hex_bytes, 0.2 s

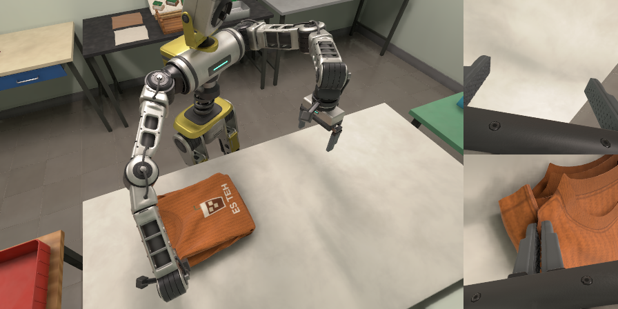R -219 838 231, -22 85 48, -36 -53 77, 4. L 236 561 524, 3 100 -1, -53 3 85, 110. Base. Camera 912, -3 78 63, 100 4 0

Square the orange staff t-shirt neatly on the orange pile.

7FE81D81088D7FD7FDFAD800800800800800800000800800800
